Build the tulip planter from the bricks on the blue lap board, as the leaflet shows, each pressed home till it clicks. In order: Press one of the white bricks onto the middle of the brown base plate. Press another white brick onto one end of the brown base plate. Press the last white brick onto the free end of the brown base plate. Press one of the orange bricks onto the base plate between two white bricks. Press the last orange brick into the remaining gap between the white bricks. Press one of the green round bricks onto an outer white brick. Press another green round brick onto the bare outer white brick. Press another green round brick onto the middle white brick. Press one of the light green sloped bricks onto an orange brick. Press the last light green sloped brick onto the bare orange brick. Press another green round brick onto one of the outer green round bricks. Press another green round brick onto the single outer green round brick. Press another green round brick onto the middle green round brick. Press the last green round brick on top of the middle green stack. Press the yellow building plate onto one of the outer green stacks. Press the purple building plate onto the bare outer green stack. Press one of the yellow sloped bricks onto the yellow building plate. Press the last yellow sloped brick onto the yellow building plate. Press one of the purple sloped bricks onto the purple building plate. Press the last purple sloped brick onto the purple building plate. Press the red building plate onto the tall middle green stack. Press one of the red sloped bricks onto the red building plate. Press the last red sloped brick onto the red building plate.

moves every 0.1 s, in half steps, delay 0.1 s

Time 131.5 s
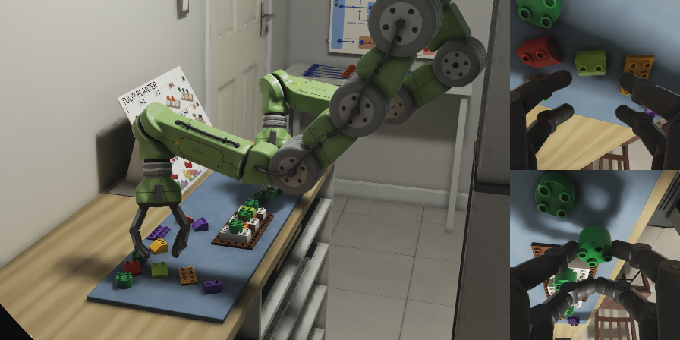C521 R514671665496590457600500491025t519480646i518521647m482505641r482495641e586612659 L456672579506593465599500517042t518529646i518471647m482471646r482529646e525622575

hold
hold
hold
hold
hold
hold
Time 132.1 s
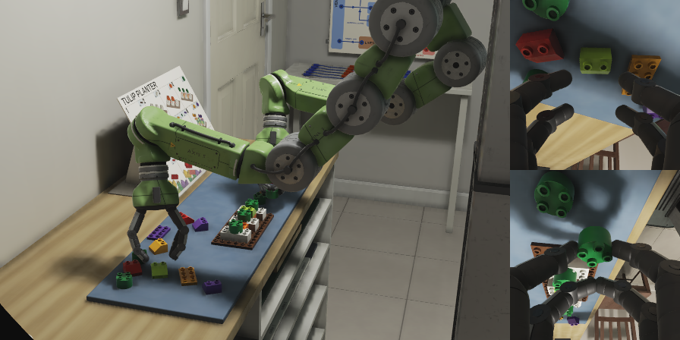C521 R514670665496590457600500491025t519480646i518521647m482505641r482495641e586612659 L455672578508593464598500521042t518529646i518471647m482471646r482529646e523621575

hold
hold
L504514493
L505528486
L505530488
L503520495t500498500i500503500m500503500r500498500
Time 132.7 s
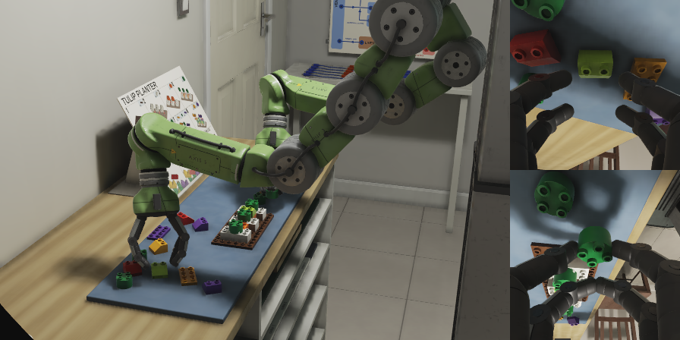C521 R514670665496590457600500491025t519480646i518521647m482505641r482495641e586612659 L456676577508593464598500521042t518529646i518471647m482471646r482529646e524622575

L502512499t500492500i500508500m500508500r500492500
L502504499t500489500i500512500m500512500r500489500
L502502499t500489500i500512500m500512500r500489500
Lt500494500i500505500m500512500r500489500
Lt500494498i500509497m500506498r500495498
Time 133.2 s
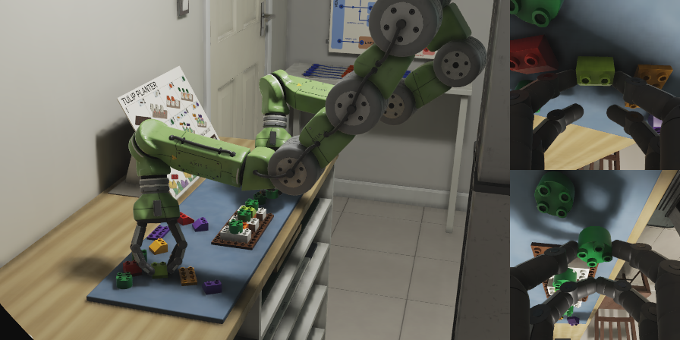C521 R514670665496590457600500491025t519480646i518521647m482505641r482495641e586612659 L456679577508593464598500521027t518521647i518478648m482483647r482519646e524622574

L501498498t501483492i500525489m500519490r500481491
L501492498t501473486i500539478m500530480r500470481
L502482499t500469484i500543474m500531479r500469480
L502464499t500469484i500544474m500525484r500474484
L502454499i500544475r500475485
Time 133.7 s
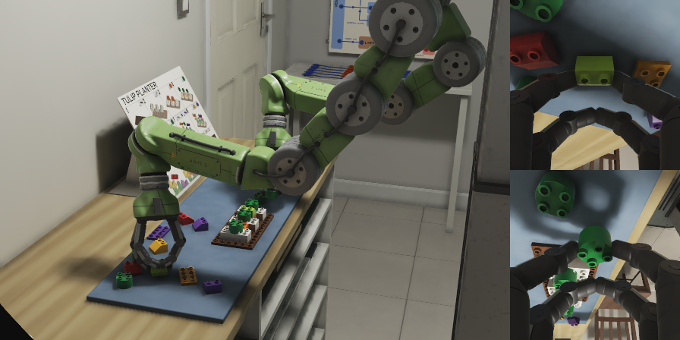C521 R514671665496590457600500491025t519480646i518521647m482505641r482495641e586612659 L456676576508593464598500521025t519519646i518479646m482496640r482506640e524622574

L502466499501498502500m500524485
L502486499
hold
hold
hold
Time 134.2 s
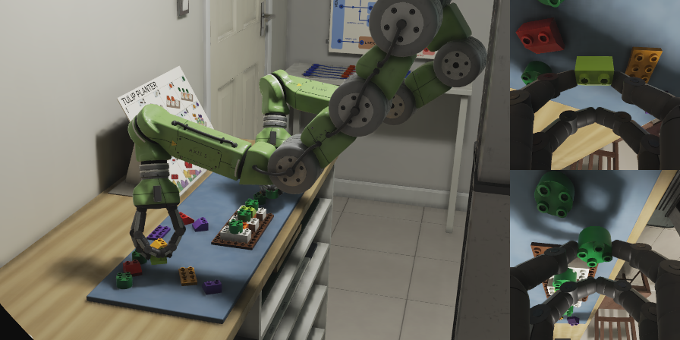C521 R514670665496590457600500491025t519480646i518521647m482505641r482495641e586612659 L456671576507593464598501522024t519519646i518479646m482496641r482506641e524622574

hold
L504498499
L504496499
hold
L501498498499500498500
hold
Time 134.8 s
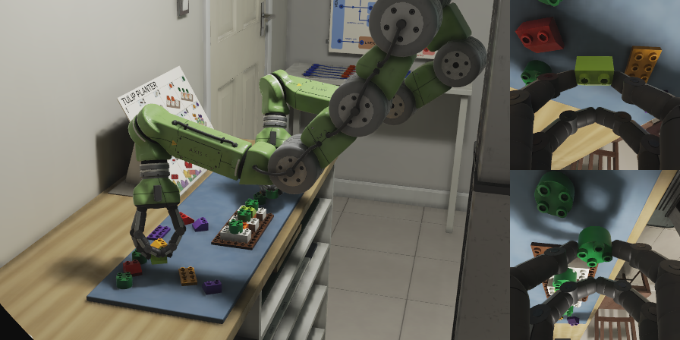C521 R514670665496590457600500491025t519480646i518521647m482505641r482495641e586612659 L456671576508593464598500522024t519519646i518479646m482496641r482506641e524622574

hold
L508482508501502502500
L517468518502506501500
L535464538502512501500
L551470557504518501500
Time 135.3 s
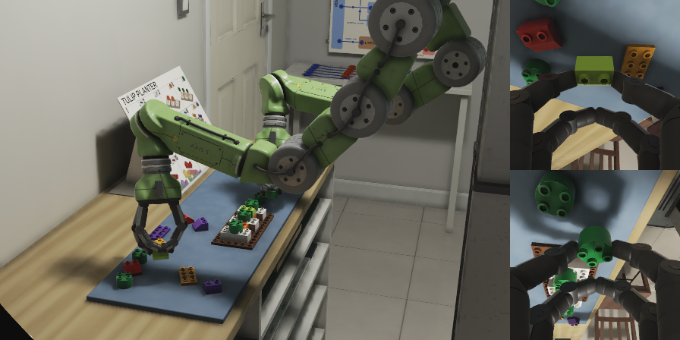C521 R514671665496590457600500491025t519480646i518521647m482505641r482495641e586612659 L457668578507593464598500520024t519519646i518479646m482496641r482506641e525622575

L561476571506522500500
L567484577508524500500i501544475
L571492580508526498500i501544475
Re498502501 L572496582508526498500i501544475e546490510
L571498584508526498500i501544475
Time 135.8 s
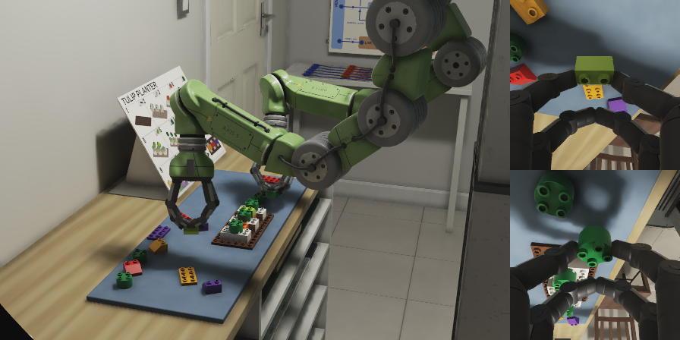C521 R514670665496590457600500491025t519480646i518521647m482505641r482495641e586612659 L472662596499595469600501500024t519519646i518479646m482496641r482506641e537621577

L571502584508526498500i502544475
L569508581508526498500i502544475
L567510577510526497500i502544475
L554514560508520498500i502544475
L533516537506512498500t499470485i502544475
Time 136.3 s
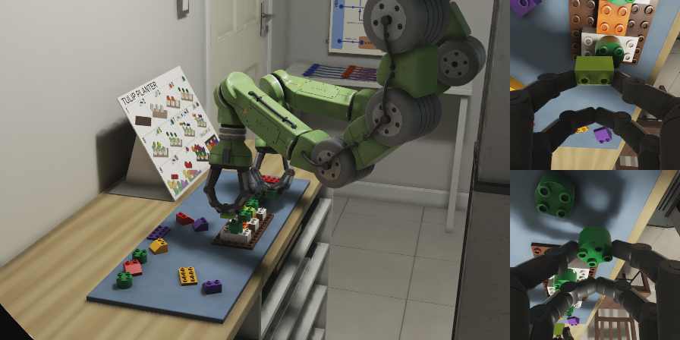C521 R514670666496590457600500491025t519480646i518521647m482505641r482495641e586613659 L492664620493597477597500474024t519519646i518479646m482496641r482506641e548623581

L515512517i502544475
L505506505502502499500i502544475
Li502544475
Li502544475
Li502544475
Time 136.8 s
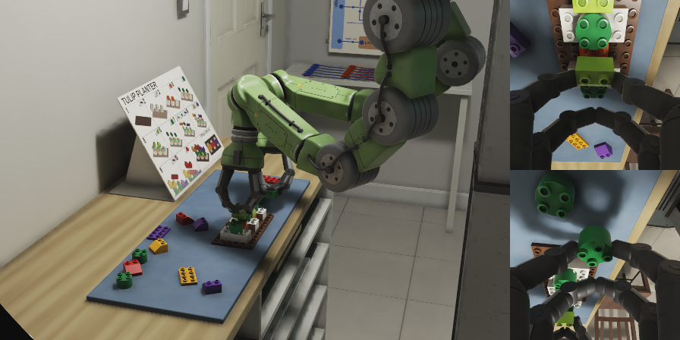C521 R514671666496590457600500491025t519480646i518521647m482505641r482495641e586613659 L494666623493597478595501470024t518519646i518479646m482496641r482506641e549624581

L502498499500498500500i502544475
L501500502502496499500i502544475
L501502504i502544475
L502506501i502544475
L504506499i502544475
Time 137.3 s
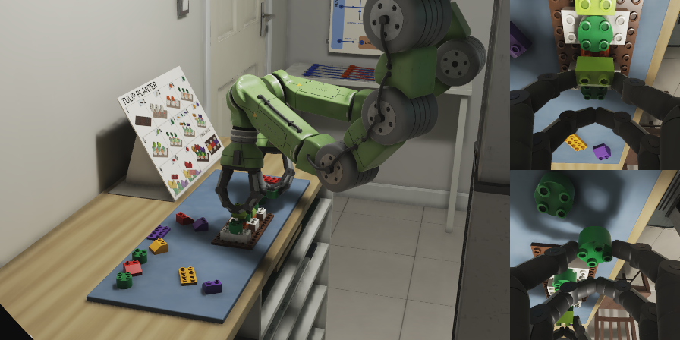C521 R514670666496590457600500491025t519480646i518521647m482505641r482495641e586613659 L494667624493598479596500472024t518519646i518479646m482496641r482506641e548624581

L501506498i502544475
L501504496i502544475
L500502492i502544475
L500502494496500501500i502544475
L502502499488500503500i502544475
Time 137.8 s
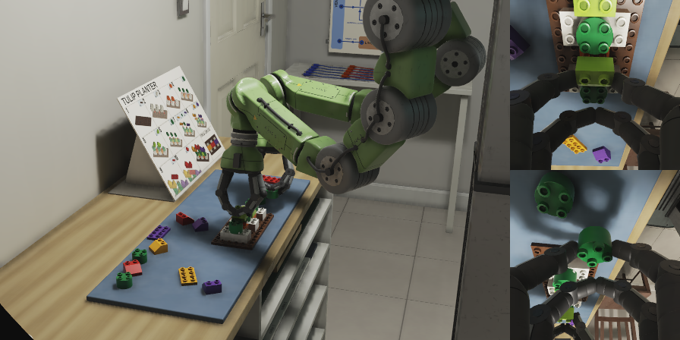C521 R514670666496590457600500491025t519480646i518521647m482505641r482495641e586613659 L494668623493598479596500472024t518519646i518479646m482496641r482506641e548625581

L503502503483500505500i502544475
L503502503483500505500i501544475
L503506503486500504500i501544475
L503508503490500503500i501544475
L502510501494500502500i501544475
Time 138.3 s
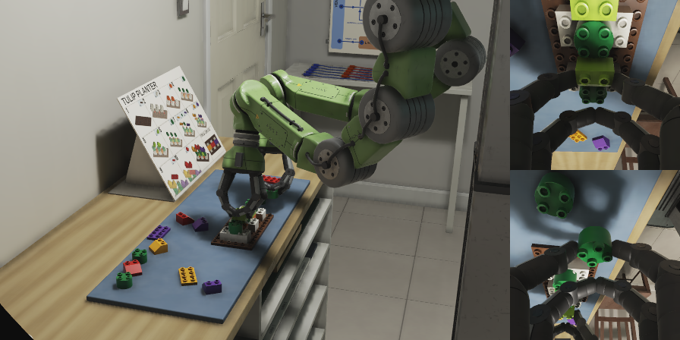C521 R514671666496590457600500491025t519480646i518521647m482505641r482495641e586613659 L495669624490594466596500472024t518519646i518479646m482496641r482506641e548623585

L502512499i501544475
L501510498i501544475
L499506498i501544475
L498506499499500502500
L501510498495500503500
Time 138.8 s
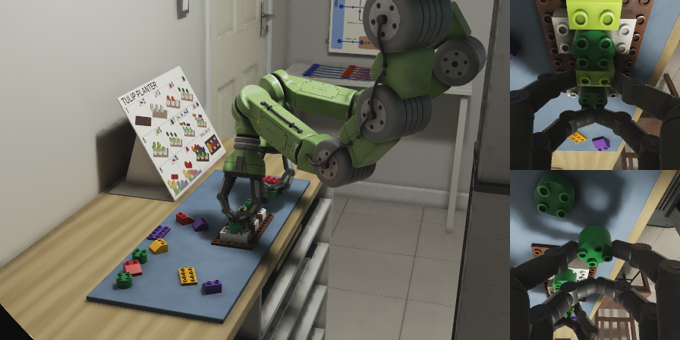C521 R514670666496590457600500491025t519480646i518521647m482505641r482495641e586613659 L495672624490593465596500472024t517520646i518479646m482496641r482506641e547624586

L506514498490500503500
L505522497486500504500
L505522497488500501500
hold
hold
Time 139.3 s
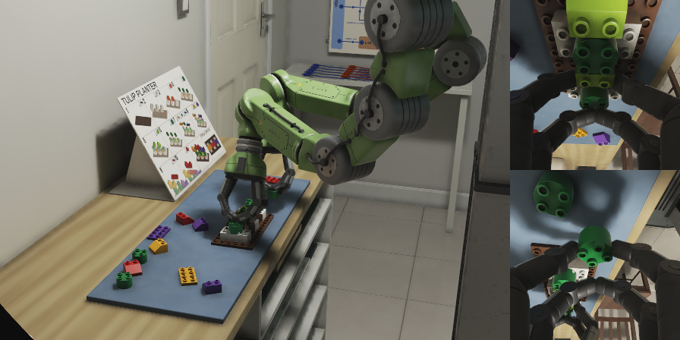C521 R514670665496590457600500491025t519480646i518521647m482505641r482495641e586613659 L495673625487590458596501473024t517519646i518479646m482496641r482506641e547623588

L505516495t501471486i500542478m500524486r500476486
L503510497t501485495i500522492m500512494r500488494
L503504497t500501500i500501500m500501500r500499500
L502502499i500499500m500499500r500501500
L502502499t500501500i500499500m500499500r500501500
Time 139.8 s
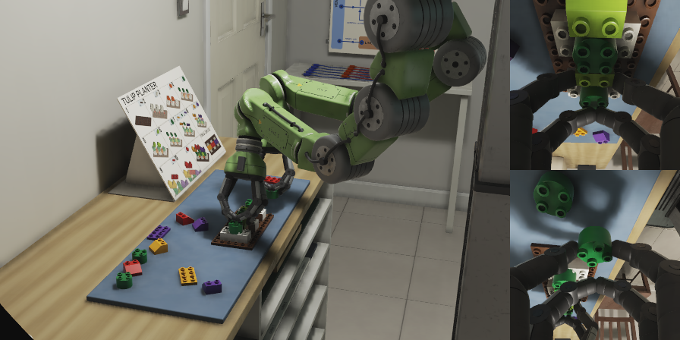C521 R514671665496590457600500491025t519480646i518521647m482505641r482495641e586613659 L495673625488590458596500472027t517521646i518477647m482495642r482507642e547623588

L503498497t500501500i500499500m500498499r500501499
L503494497t500502500i500497500m500497500r500502500
L503478497t501509500i500492500m500484503r500514503
R501498498 L498460494t501508500i500492500m500482504r500517504
R501492496500498500500 L473456468506494498500t501504500i500495500m500483504r500516504
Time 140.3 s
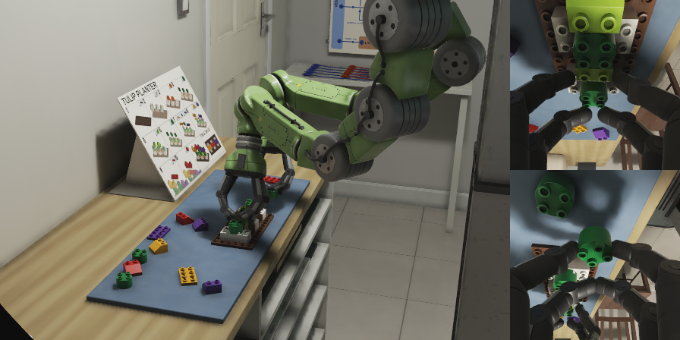C521 R514670666496590456600500491025t519480646i518521647m482505641r482495641e586613659 L495669624488589457596500472042t518529646i518471647m482483644r482518644e547621589

R500484494500494500500 L448464437512486497500i500500499m500489502r500510502
R494478485500482500500 L430478419518482497500i500502500r500506501
R487476476500470500500 L425490415518480497500m500497501
R483478474500462500500 L425500413518480497500
R482480472500458500500 L425504415516482498500
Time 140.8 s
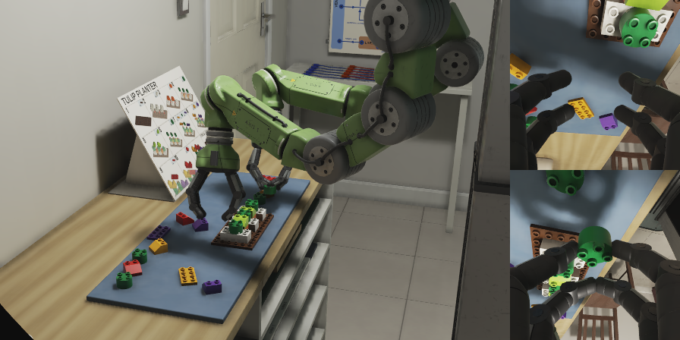C521 R512666662504590456600500510025t519480646i518521647m482505641r482495641e581609660 L478664606496595469599500487042t518529646i518471647m482472646r482528646e540621580

R481484470500456500500 L427506414516482500500m500499500
R483488469500456500500 L427506414517482502500
R483490469501458502500 L429508414519482501500
R483492469501458502500 L429510416519482501500
R483496469500458500500 L428512416517482502500
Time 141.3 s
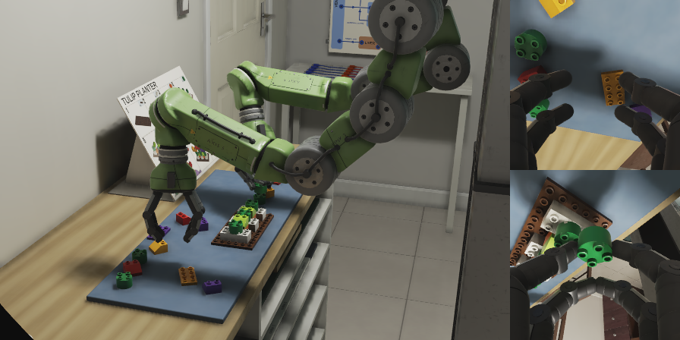C521 R507663654520590462588500547025t519480646i518521647m482505641r482495641e570604660 L458667584501599485600499504042t518529646i518471647m482471646r482528646e530622571

R482498472500458500500 L428516418518482504500
R485502477500464500500 L432520419516482504500
R491504482500472500500 L439524427516484504500
R497508488501484502500 L457522447511488503500
R501508496 L475520469507492502500
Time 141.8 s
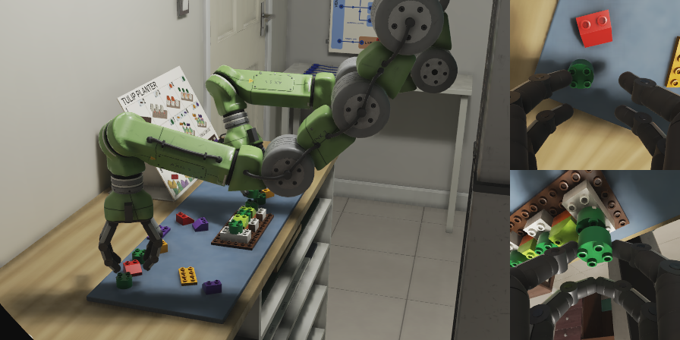C521 R504664649531590469571500570025t519480646i518521647m482505641r482495641e562600659 L441672565501600499598499518042t518529646i518471647m482471646r482528646e518618562

R502506499 L493512489
R502502501498500501500
L503498503499500502500
R502500501500500500500
hold
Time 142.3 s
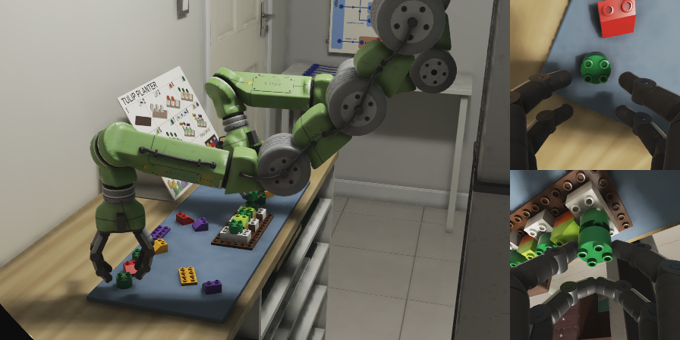C521 R504665648530590469571500571025t519480646i518521647m482505641r482495641e562601659 L440674564500600500598500520042t518529646i518471647m482471646r482528646e517618561

R502498501
R502498501
hold
L502498501
hold
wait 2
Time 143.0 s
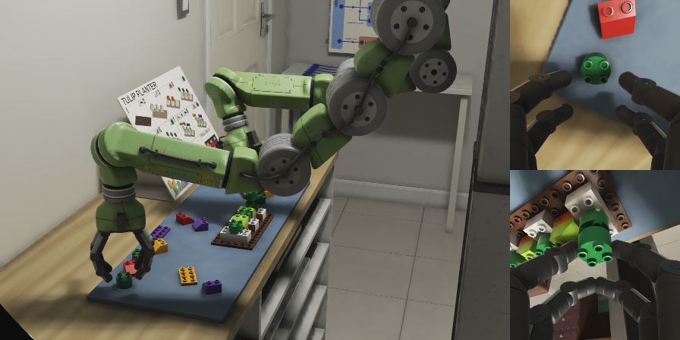C521 R504665649530590469571500570025t519480646i518521647m482505641r482495641e562601659 L440674564500600500598500520042t518529646i518471647m482471646r482528646e517618561

L502514501
L502526501
R504502499 L504528501
R503506497500498500500 L502518501t500498500i500503500m500503500r500498500
R503508497 L502510501t500492500i500508500m500508500r500492500
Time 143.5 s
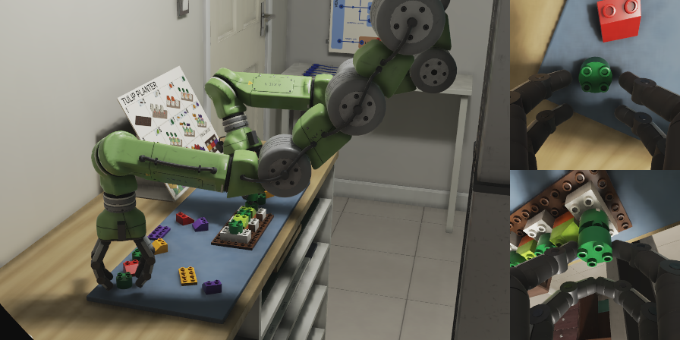C521 R504665648531590469571500571025t519480646i518521647m482505641r482495641e562601659 L440679564500600500598500520041t518529646i518471647m482471646r482528646e518618561

R502506499 L502504499t500489500i500512500m500512500r500489500
L502502499t500489500i500512500m500512500r500489500
R501500502 L502502499t500494500i500505500m500512500r500489500
L502500499t500494498i500509497m500506498r500494498
R500502500 L502498499t500482492i500526488m500519490r500481490
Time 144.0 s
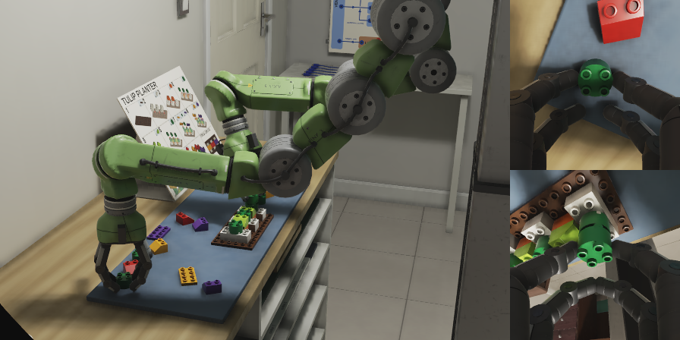C521 R504666648531590469570500571025t519480646i518521647m482505641r482495641e561602659 L440680564500600500598500520027t518522648i518478648m482485647r482515646e518618561

R502506499 L502492499t500472486i500540478m500530480r500470481
R504510501 L502482501t500470484i500543475m500530480r500470481
R506514500 L502464501t500468484i500544474m500526484
R506518500 L502454501m500525485r500475485
R506516500 L501466502t501469485
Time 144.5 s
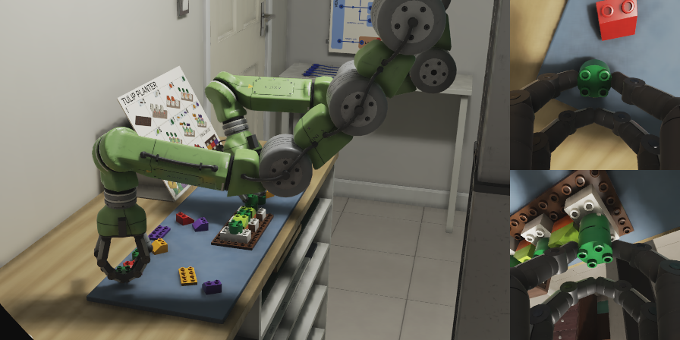C521 R504668648530590470570500571025t518480646i518521646m482505641r482495641e561603659 L440674564500600500598500520024t518519646i518479647m482495641r482505640e518618561

hold
hold
hold
hold
R506512500499500498500
R504510501t500516494i500475490m500486493r500514493 L505494503500502500500
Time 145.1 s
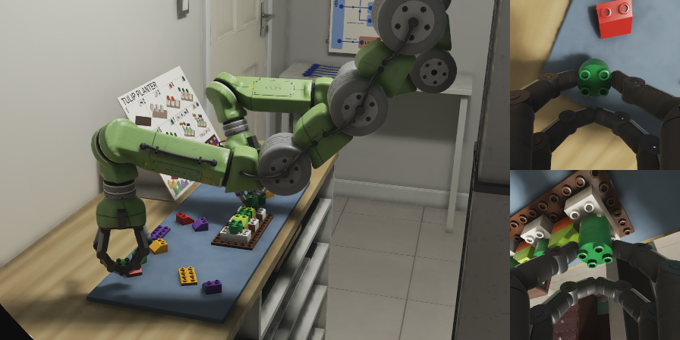C521 R504668648530591470571500571024t518480646i518521646m482505641r482495641e562603659 L440672564500600500598500520024t519519646i518479647m482495641r482505641e517617562

R502506501t500501500i500499500m500499500r500501500 L511486509
R502502499t500499500i500501500m500501500r500499500 L525480524500506500500
Rt500498500i500501500m500501500r500499500 L540478541500512500500
R504500501t500498500i500501500m500501500r500499500 L556480555500516500500
R504498501t500497500i500501500m500502500r500498500 L562482560500516500500
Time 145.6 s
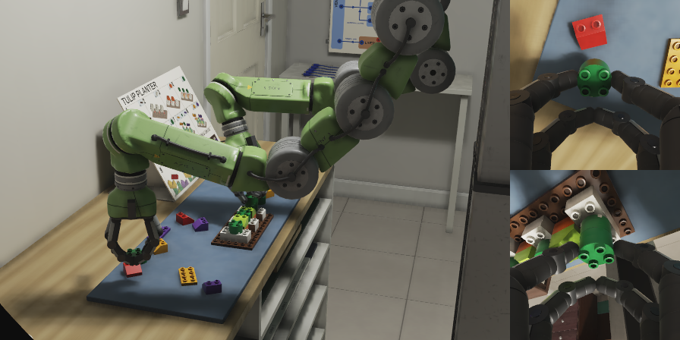C521 R504668648531590470571500571030t518478646i518524647m482508642r482493642e561603658 L448668572499600500599501512024t519519646i518479647m482495641r482505641e524621564

R504486499t500491500i500507500m500515502r500485502 L564486561500516500500
R502468499t500490500m500517503r500482503 L564488561499516498500
R502458508506512507500t500494500i500504499m500517503r500483503 L564490561499516498500
R504462524519532516500t501500500r500489502 L562492560500516500500
R509476535528552519500i500499500m500506502r500494502 L564494559500516500500
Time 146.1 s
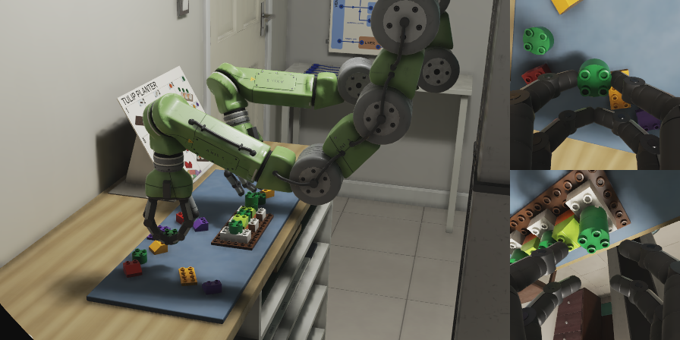C521 R504662649526592471575500566045t518469646i518530646m482524645r482476645e563601658 L462665586499600500600501499024t519519646i518479647m482495641r482505641e534624568

R509490541532562518500t500502500m500503501r500496501 L564494561500516500500
R508504545528566513500 L564496561501518498500
R504514546523568508500m500501500 L562498562501518498500
R503522549519570503500 L560500560500516500500
R501526551515572500500 L562500560500516500500t499470485i501544474
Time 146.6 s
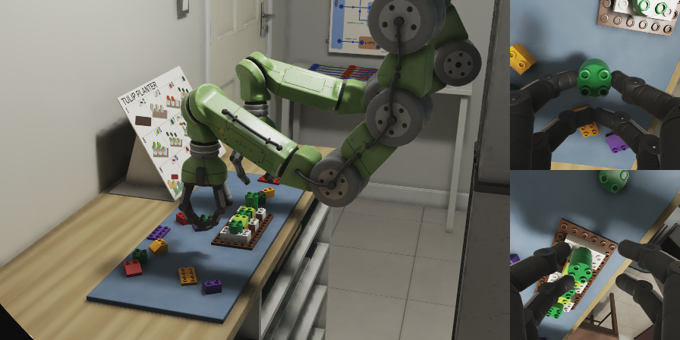C521 R505661661502599487599500515042t518471646i518529647m482529647r482471646e578608657 L479664602499600500599501484024t519519646i518479647m482495641r482505641e544627570

R503534549512572499500 L561500556500516500500i501544474
R504542546514570498500 L556502553501514498500i502544474
R504544536514556498500 L542506540501510498500i502544474
R502540522510534497500 L525510524502506499500i502544474
R500526508504516499500 L511510509i502544474
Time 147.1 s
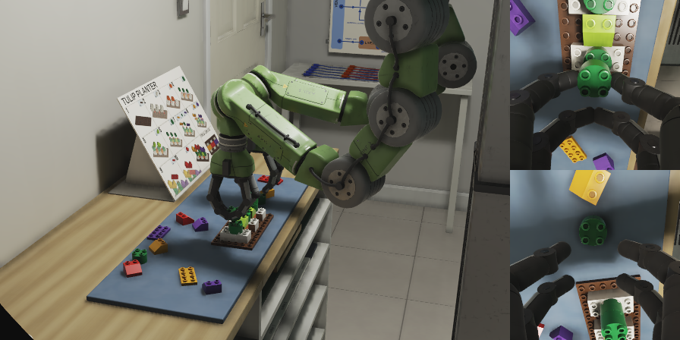C521 R505671673499600499591500459042t518471646i518529647m482529647r482471646e581615658 L492665615499600499596501472024t518519646i518479647m482495641r482505641e550628572

R501512502502506499500 L504506501502502499500i501544474
Li501544474
Li501545474
L502498499i501545474
Li501544474
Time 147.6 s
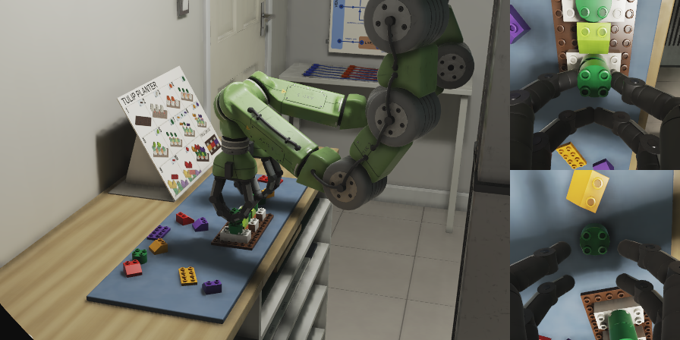C521 R505674674500600500589500455042t518471646i518529647m482529647r482471646e580616658 L492667616499600500596501471024t518519646i518479647m482495641r482505641e551629572

R502502499 Li501544474
R502514499 Li501544474
R502524499 Li501545474
R501526498 Li501545474
R502520499t500502500i500497500m500497500r500502500 Li501544474
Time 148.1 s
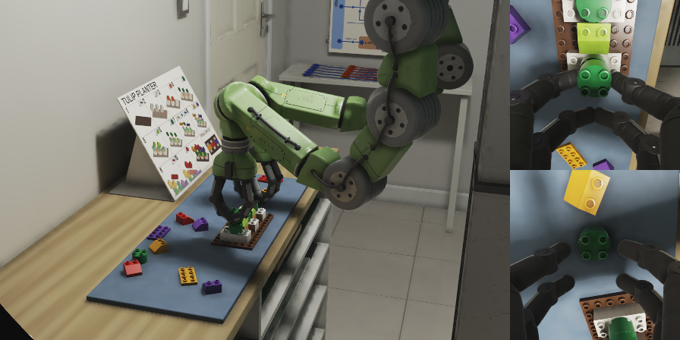C521 R505678674500600500589500455042t518471646i518529647m482529647r482471646e580617658 L492667616499600500596501471024t518519646i518479647m482495641r482505641e551629572

R502512499t500508500i500491500m500492500r500508500 Li501544474
R500506500t500511500i500488500m500488500r500512500 Li501544474
R501504498t500511500i500488500m500488500r500511500 L501502498498498501500i501545474
Rt500506500i500498500m500488500r500512500 L499504498i501545474
Rt500506498i500490497m500494498r500506498 L500506500500498500500i501544474
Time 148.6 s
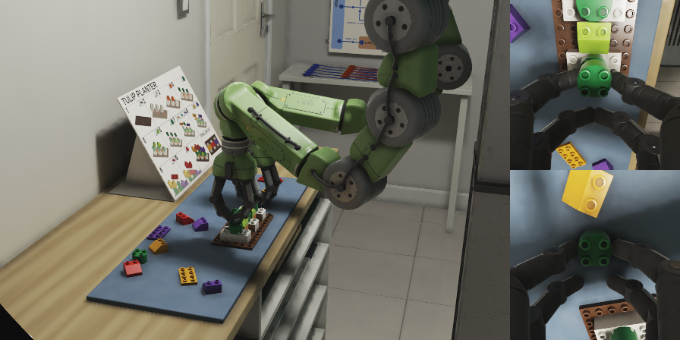C521 R505680674500600500589500455028t518478647i518522648m482517647r482482646e580618658 L492667616499600500596501472024t518519646i518479647m482495641r482505641e551629572

R502500499t500517492i500474488m500481490r500520490 L500506500
R504492499t500528486i500460478m500470480r500530481 L501510498
R501482498t500530484i500457474m500470479r500530480 L503512497i501545474
R501466498t500531484i500456474m500474483r500525484 L503514497i501544474
R500454500m500475485 L505520497
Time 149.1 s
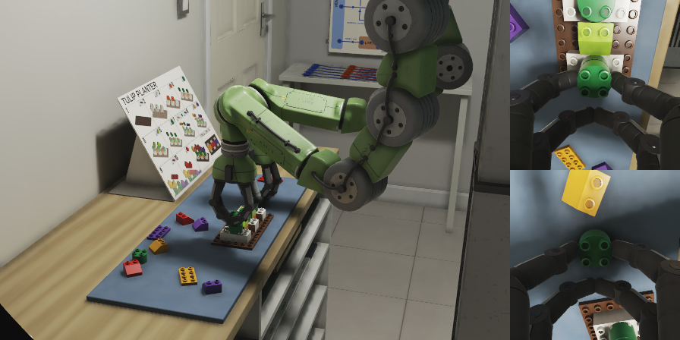C521 R505678674500600500589500455025t518480646i518521647m482505640r482495640e581617658 L492669616499600500596501473024t518519646i518479647m482495641r482505641e551629572

R500466500t500530485
R500486500
hold
hold
L504508499t501476489i500535483m500520488r500481489
L502504499t500492497i500513496m500507497r500493497
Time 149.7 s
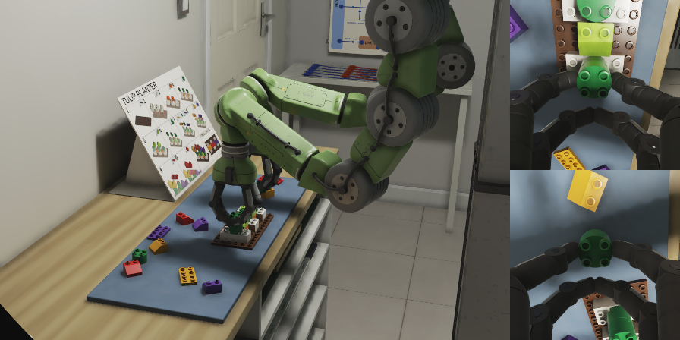C521 R505672674500600500589500455025t518480646i518521647m482504641r482495641e580616658 L492669616499600501596501473024t518519646i518479646m482495641r482505641e552630571

L502502499t500501500i500500501m500499500r500501500
L502500499t500501500i500499500
Lt500501500i500498500m500499500r500501500
R502496499 L504496499t500501500i500498500m500498500r500502500
R501488498 L502478499t500505500i500495500m500492501r500508501
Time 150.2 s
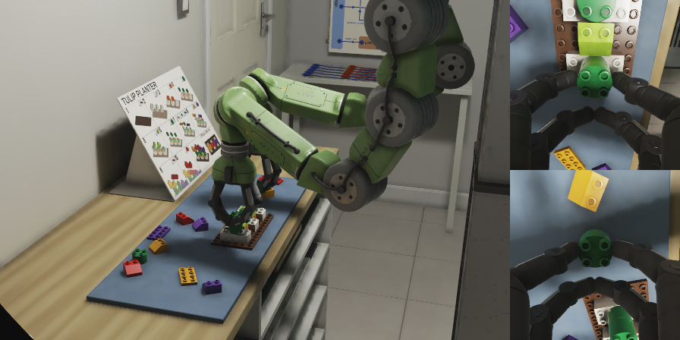C521 R505672674500600500589500455025t518480646i518521647m482504641r482495641e580616658 L492669616499600500596501473030t518522646i518476647m482492642r482507642e552630572

R501478496 L498460499500504500500t500509500i500492499m500484503r500517503
R501464487500498500500 L475458490500530500500t500507500i500494500m500483504r500518504
R498452476 L449468481500558500500t500503500i500498499m500486503r500514503
R493452458500494500500 L434482477500574500500i500501500m500492502r500508502
R489458443499492498500 L429494476500580500500m500495501r500504501
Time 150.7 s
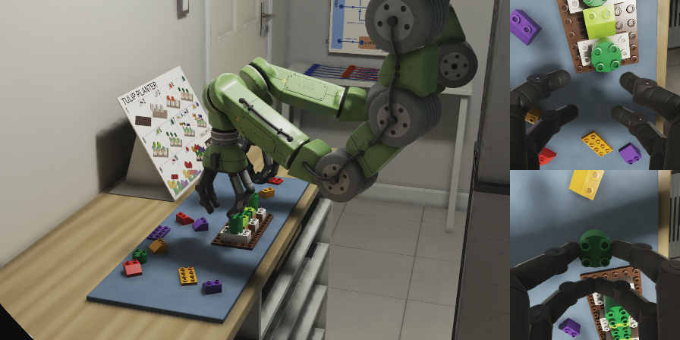C521 R504663669499600500590500457025t518480646i518521647m482504641r482495641e579612657 L483661613500600500581501442043t518530646i518470646m482474646r482526646e545624574

R488470433499492498500 L431502473500580500500
R487480429500492500500 L431504473500580500500
R486488427500490500500 L431508475499580502500r500501500
R486494427500490500500 L431510475499580502500
R488502426500490500500e481494484 L431512475501580502500
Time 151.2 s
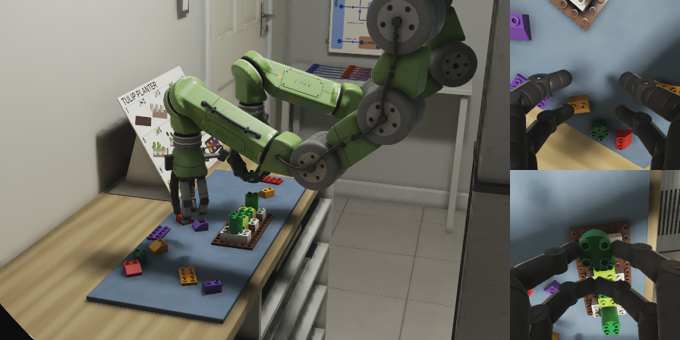C521 R500658651500600501594500465025t518480646i518521647m482504641r482495641e576610654 L465663606500600500522500403042t518529646i518471646m482471647r482528646e533619576

R486506427500490500500 L431514475501580502500
R487512429498492501500 L431516475501580502500
R487520431498492501500 L433522475501580502500
R492526446498492501500 L435526476501576502500
R494528462500494500500 L440530479501572502500
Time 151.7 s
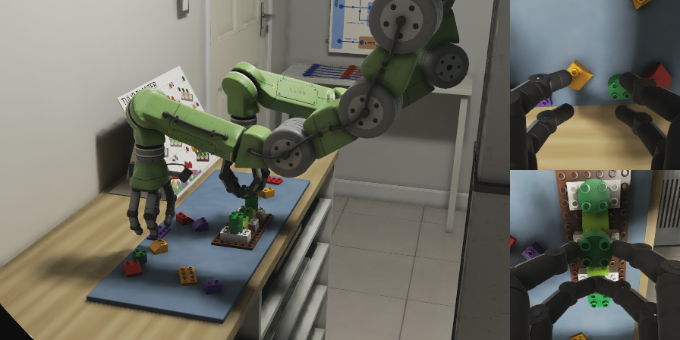C521 R496662634501600501596500472025t518480646i518521647m482504641r482495641e571611649 L446669600501600500453501412042t518529646i518471646m482471647r482529646e519613576

R499526480 L457528485499552502500
R500518494 L475526492499530502500
R504508501 L493516498501514502500
L500504500
R502500501
